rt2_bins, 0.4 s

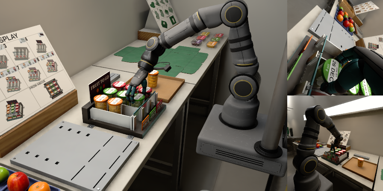R 438 140 891, 3 1 -100, 33 95 2, 48, tips 13 7 104, 18 68 105, 3 67 105. Base. Camera 8 1035 1401, 37 -82 -45, -91 -42 2

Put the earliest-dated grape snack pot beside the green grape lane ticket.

0 127 128 127 128 128 128 81 128 125 128 129 132 128 128 131 128 128 128 128
